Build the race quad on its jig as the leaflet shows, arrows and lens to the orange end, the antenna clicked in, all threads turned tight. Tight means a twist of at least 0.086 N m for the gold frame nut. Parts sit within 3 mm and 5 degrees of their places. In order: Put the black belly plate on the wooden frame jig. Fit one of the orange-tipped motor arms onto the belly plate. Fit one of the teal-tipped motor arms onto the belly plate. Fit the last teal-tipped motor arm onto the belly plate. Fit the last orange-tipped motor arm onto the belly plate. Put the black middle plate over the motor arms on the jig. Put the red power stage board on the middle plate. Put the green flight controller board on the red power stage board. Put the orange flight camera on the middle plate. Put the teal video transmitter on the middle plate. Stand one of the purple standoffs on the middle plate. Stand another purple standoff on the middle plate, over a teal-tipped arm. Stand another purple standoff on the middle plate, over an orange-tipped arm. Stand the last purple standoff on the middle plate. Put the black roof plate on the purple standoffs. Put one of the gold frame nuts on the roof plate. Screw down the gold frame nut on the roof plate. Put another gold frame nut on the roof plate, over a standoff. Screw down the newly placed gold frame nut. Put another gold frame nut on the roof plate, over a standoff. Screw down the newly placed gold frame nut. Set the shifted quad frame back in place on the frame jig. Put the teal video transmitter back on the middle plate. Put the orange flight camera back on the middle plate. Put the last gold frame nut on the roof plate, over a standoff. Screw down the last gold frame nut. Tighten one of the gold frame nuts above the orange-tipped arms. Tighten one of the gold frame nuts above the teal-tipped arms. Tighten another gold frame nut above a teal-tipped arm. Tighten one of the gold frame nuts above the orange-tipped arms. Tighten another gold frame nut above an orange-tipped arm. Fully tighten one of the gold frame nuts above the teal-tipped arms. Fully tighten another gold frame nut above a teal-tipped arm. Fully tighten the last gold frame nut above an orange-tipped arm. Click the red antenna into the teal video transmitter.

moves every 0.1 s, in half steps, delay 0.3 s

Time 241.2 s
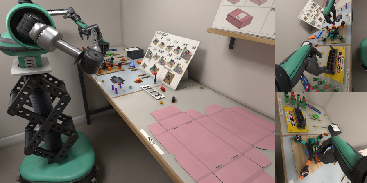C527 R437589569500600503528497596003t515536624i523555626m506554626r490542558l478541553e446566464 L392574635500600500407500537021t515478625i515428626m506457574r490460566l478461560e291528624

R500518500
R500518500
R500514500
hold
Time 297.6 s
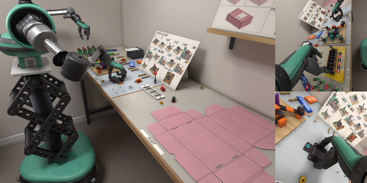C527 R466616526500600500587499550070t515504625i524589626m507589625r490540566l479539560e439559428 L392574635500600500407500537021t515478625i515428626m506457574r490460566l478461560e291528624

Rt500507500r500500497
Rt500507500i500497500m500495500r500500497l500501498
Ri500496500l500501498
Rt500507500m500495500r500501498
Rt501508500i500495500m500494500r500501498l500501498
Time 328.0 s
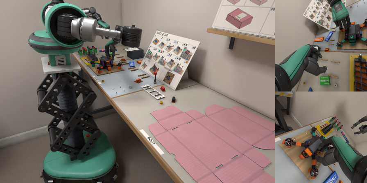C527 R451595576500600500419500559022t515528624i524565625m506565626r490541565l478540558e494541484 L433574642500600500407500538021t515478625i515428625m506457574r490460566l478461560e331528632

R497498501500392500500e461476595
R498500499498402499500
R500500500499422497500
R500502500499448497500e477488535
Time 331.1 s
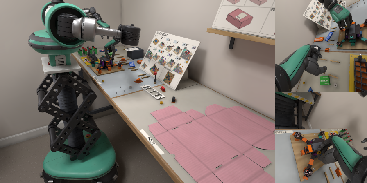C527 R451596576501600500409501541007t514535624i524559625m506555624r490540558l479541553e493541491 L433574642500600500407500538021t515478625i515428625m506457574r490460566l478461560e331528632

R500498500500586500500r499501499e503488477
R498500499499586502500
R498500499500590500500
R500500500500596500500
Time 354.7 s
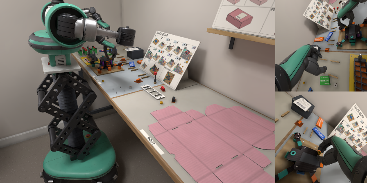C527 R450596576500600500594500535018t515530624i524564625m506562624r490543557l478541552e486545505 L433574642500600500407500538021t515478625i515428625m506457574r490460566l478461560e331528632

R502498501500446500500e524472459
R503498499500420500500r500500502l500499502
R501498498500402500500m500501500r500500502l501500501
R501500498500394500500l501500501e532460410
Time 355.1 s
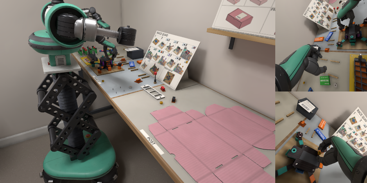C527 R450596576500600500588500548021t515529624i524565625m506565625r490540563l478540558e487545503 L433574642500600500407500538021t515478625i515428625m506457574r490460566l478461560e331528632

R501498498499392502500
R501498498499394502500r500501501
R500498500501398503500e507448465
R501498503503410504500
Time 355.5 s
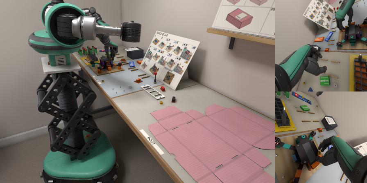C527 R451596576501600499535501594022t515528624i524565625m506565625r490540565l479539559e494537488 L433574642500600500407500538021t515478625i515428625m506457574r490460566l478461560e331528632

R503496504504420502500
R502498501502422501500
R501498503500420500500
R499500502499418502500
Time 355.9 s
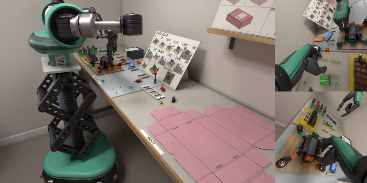C527 R451596576501600499465501594022t515528624i524565625m506566625r490540566l479539559e496527480 L433574642500600500407500538021t515478625i515428625m506457574r490460566l478461560e331528632

R497500501499408502500
R496500498500398500500
R496500500500394500500
R497500501500392500500e467508591
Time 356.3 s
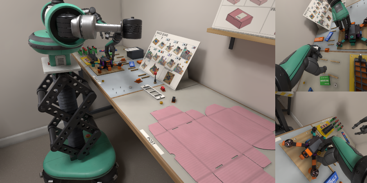C527 R451596576500600499419501558022t515528624i524565625m506566625r490540566l479539559e495532484 L433574642500600500407500538021t515478625i515428625m506457574r490460566l478461560e331528632

R497500501500392500500
R498498499501394498500
R498500499499410497500e460488571
R500500500499432497500
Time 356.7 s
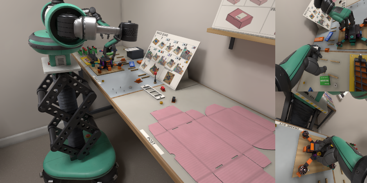C527 R450596576499600500401500484022t515528624i524565625m506566625r490540566l479539559e490538500 L433574642500600500407500538021t515478625i515428625m506457574r490460566l478461560e331528632

R500500500499460497500
hold
hold
R503500499t500502500m500498500
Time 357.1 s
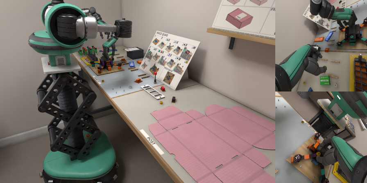C527 R450596576499600500427500431022t515528624i524565625m506566625r490540566l479539559e482537515 L433574642500600500407500538021t515478625i515428625m506457574r490460566l478461560e331528632

R503502499t500505500i500496500m500495500
Rm500495500
Rt500502500i500496500m500495500
Rt501499500i500496500m500495500
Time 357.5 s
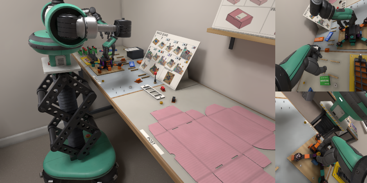C527 R450596576500600500429500429020t515529624i524565625m506564625r490540566l479539559e481536517 L433574642500600500407500538021t515478625i515428625m506457574r490460566l478461560e331528632

R498500499500504500500i500496501
R500500500500522500500t501503499i500501500m500499499
R500498500500546500500t501509498i499499499m500498498r500500499l500500499e520502470
R501498498500572500500t501513497i499497498m500496498r500500497l500500497
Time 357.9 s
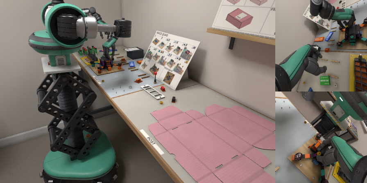C527 R450596576500600500429500430013t515531625i524559625m506558626r490540566l479539559e481537517 L433574642500600500407500538021t515478625i515428625m506457574r490460566l478461560e331528632

R503500499502594501500e542506421
R501500498502606501500t501511497i499495498r500500497l501501497
R501498498502608501500t502510497m500497499r500500497e538498407
R501500498502608501500r500500497l501501498
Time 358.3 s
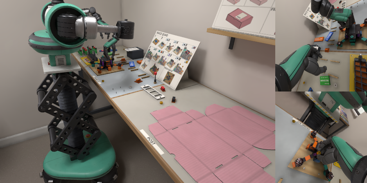C527 R451596576501600500407501463008t515535624i523559625m506555624r490540564l479539557e485537510 L433574642500600500407500538021t515478625i515428625m506457574r490460566l478461560e331528632

R501500498502606501500r500500497l500500498e524476416
R500498500501596503500
R500498500502584501500r500501497l500500498
R500500500502580501500
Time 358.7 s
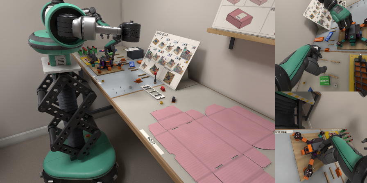C527 R451596576501600500409501541007t514535624i523559625m506555624r490540561l479540555e493537491 L433574642500600500407500538021t515478625i515428625m506457574r490460566l478461560e331528632

R500500500500578500500
R500498500500576500500r499501498l500501499e502490488
R500500500500580500500
R500500500500588500500
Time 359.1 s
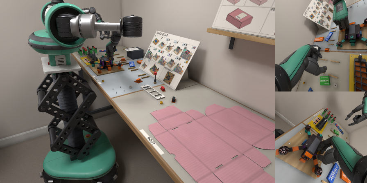C527 R451596576500600500450500587007t515535624i523559625m506555624r490541558l479540552e496529481 L433574642500600500407500538021t515478625i515428625m506457574r490460566l478461560e331528632

R500498500500594500500
R499498502500602500500e490534558
R499500502500608500500
R499500502501608498500
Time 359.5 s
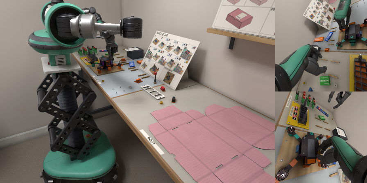C527 R451596576500600500509500600007t515535624i523559625m506555624r490542556l478541551e496531480 L433574642500600500407500538021t515478625i515428625m506457574r490460566l478461560e331528632

R499498502499602497500e465532592
R500498500498582499500
R500498500498558499500
R500498500498530499500
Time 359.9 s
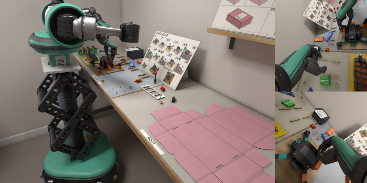C527 R451596576499600501575500566007t515535624i523559625m506555624r490542556l478541551e492539494 L433574642500600500407500538021t515478625i515428625m506457574r490460566l478461560e331528632

Rt503510497m500496498r500501500l500501499
hold
hold
Rt502506498i500497499m500497498
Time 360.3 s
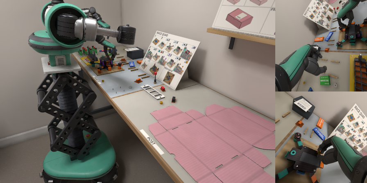C527 R450596576500600501593500536007t514535624i523559625m506556625r490542556l478541551e487543505 L433574642500600500407500538021t515478625i515428625m506457574r490460566l478461560e331528632

Rt500502500i500499500m500499500
Rt500499500i500501500m500501500
Rt500499500i500502500m500502500
Rt500498500i500502500m500503500
Rt500498500i500503500m500503500
Rt500496500i500503500m500504500
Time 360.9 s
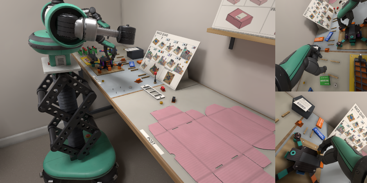C527 R451596576500600501593500536010t515533624i524560625m506556625r490543556l478542551e487543505 L433574642500600500407500538021t515478625i515428625m506457574r490460566l478461560e331528632

Rm500506500r500499502l500499501
Rr500500504l501497503
Ri500501501m500503501r500499504l501498506
R500500500500494500500r500498507l501499503
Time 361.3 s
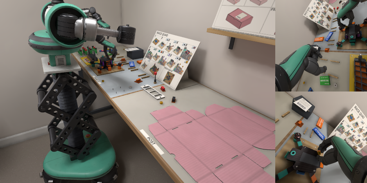C527 R451596576500600500593500536017t515530624i524563625m506561625r490543556l478542551e487543505 L433574642500600500407500538021t515478625i515428625m506457574r490460566l478461560e331528632

R500500500500474500500i500501500m500501500l500500502
R501498498500450500500r500499504l500500502
R501498498500422500500e533464434
R503498499500402500500
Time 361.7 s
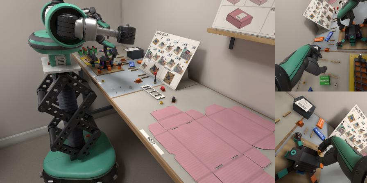C527 R451596576500600500592500540021t515529624i524565626m506565625r490540563l478540555e487543505 L433574642500600500407500538021t515478625i515428625m506457574r490460566l478461560e331528632

R503498499500392500500r500500501l500500502
R501500498500392500500e521466418
R501498498499398502500
R500498500499404502500l501500501e507442470
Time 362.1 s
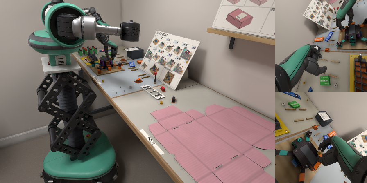C527 R451596576500600500553500585021t515529624i524565625m506565625r490540566l478540557e493537493 L433574642500600500407500538021t515478625i515428625m506457574r490460566l478461560e331528632

R501498503501414503500
R503498504502422501500
R502498501502426501500
R500498500501422503500e498544512
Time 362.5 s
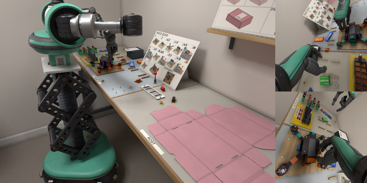C527 R451596576501600499482501598021t515529624i524565625m506565625r490540566l478540559e496528481 L433574642500600500407500538021t515478625i515428625m506457574r490460566l478461560e331528632

R498500499499418502500e494576520
R498500499500412500500
R498500499500402500500
R497500501500394500500
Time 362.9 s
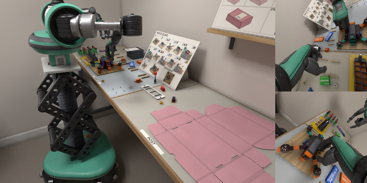C527 R451596576500600500432501573021t515529624i524565625m506565625r490540566l479540559e496528482 L433574642500600500407500538021t515478625i515428625m506457574r490460566l478461560e331528632

R496500503500390500500e469508592
R497500501500390500500
R498500499499392497500e457488593
R498500499499402497500
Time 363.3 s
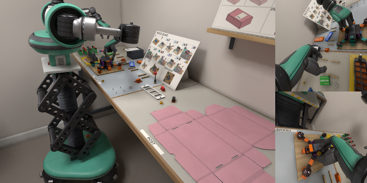C527 R451596576500600500400500509021t515529624i524565625m506565625r490540566l479540559e492539494 L433574642500600500407500538021t515478625i515428625m506457574r490460566l478461560e331528632

R500500500499422497500
R500500500499448497500
hold
hold
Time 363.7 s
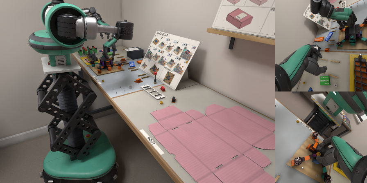C527 R450596576499600500421499439021t515529624i524565625m506565625r490540566l479540559e484538512 L433574642500600500407500538021t515478625i515428625m506457574r490460566l478461560e331528632

hold
R500500500500500500500
hold
hold
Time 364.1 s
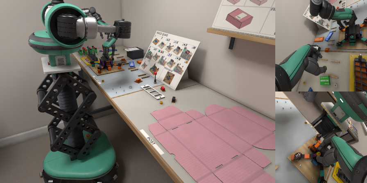C527 R450596576500600500431500428021t515529624i524565625m506565625r490540566l479540559e481538517 L433574642500600500407500538021t515478625i515428625m506457574r490460566l478461560e331528632

R500500500t500505500i500496500m500496500
R500502500
Rt500505500i500496500m500496500
Rt501499500i500496500m500496500
Ri500496500m500496500
R498498499500502500500t501502499i500501500m500501500
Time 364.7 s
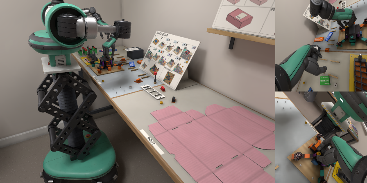C527 R450596576500600500431500427015t514532625i524562625m506562625r490540566l479540559e481538517 L433574642500600500407500538021t515478625i515428625m506457574r490460566l478461560e331528632

R501498498500522500500t500508498i499499499m500499499r500500498l500500499e510496485
R503500499500546500500t501512497i499497499m500497499r500500497l500500497
R503500499501574498500t501513497i499496499m500496499r500500497
R501500498500596500500t502509498r500500497l501500498e543508423
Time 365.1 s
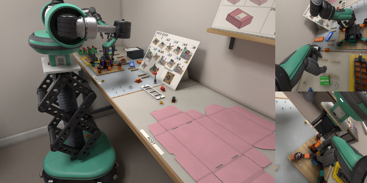C527 R450596576500600500429500429013t515532624i524559625m506560625r490540566l479540559e481538517 L433574642500600500407500538021t515478625i515428625m506457574r490460566l478461560e331528632

R502500496502608501500t503509497i499495498m500499499r500500497l501501498
R501500498502610501500i499494498r500500497l501501498e541500402
R499500497502610501500t503510497i499493498m500498499r500500497l500500498
R501500498501608503500r500500497l500500498e525480414
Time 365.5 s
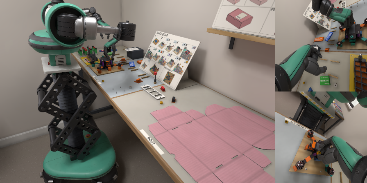C527 R451596576501600500402501480007t514536624i523560625m506556624r490540563l479540556e487539506 L433574642500600500407500538021t515478625i515428625m506457574r490460566l478461560e331528632

R500500500501598503500
R498500499502586501500t504509498r500501498l500501498
R498500499503582499500
R498500499500580500500e504478480
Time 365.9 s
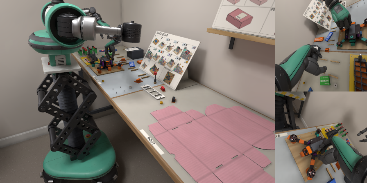C527 R451596576500600499417501556006t513536623i524559625m506556623r490540559l479540553e494537487 L433574642500600500407500538021t515478625i515428625m506457574r490460566l478461560e331528632

R498500499500580500500t504510497r500501499l500501499
R498500499500584500500
R497500501500590500500t505510497m500500501r500501499
R499500502500598500500
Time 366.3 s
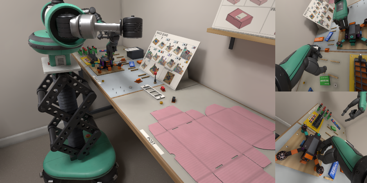C527 R451596576500600499463501593006t514536624i524559625m506555623r490541558l478541552e496530479 L433574642500600500407500538021t515478625i515428625m506457574r490460566l478461560e331528632

R499500502501604498500
R498500504501608498500i499493497r499501499
R496500503501610498500e465540595
R497500501499602497500
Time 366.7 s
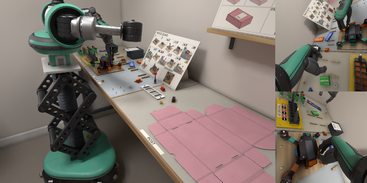C527 R451596575499600500530501595006t514536624i524559625m506555624r490542557l478542551e495535482 L433573642500600500407500538021t515478625i515428625m506457574r490460566l478461560e331528632

R497500501498582499500e462528575
R497500501498556499500e475510552
R499500502498528499500
hold
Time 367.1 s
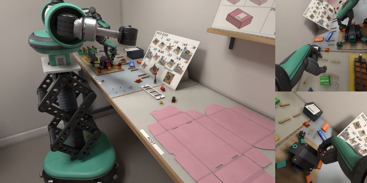C527 R451596576499600501587500549006t514536624i524559625m506555624r490542556l478542551e489543499 L433574642500600500407500538021t515478625i515428625m506457574r490460566l478461560e331528632

hold
hold
Rt503506498i499496499
Rt501501500i500499500
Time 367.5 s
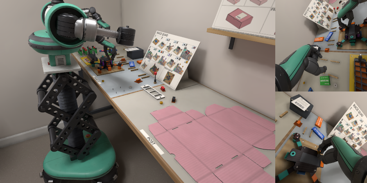C527 R450596576500600501595500532006t514536624i524559625m506556624r490542556l478542551e486545506 L433574642500600500407500538021t515478625i515428625m506457574r490460566l478461560e331528632

Rt500499500i500501500m500501500
Rt500499500i500501500m500502500
Rt501498500i500502500m500503500
Rt501498500i500503500m500503500
Rt501495500i500505500m500508501r500499502l500499502
Ri500503500m500509501r500499504l500499503
Rm500505501l501498505
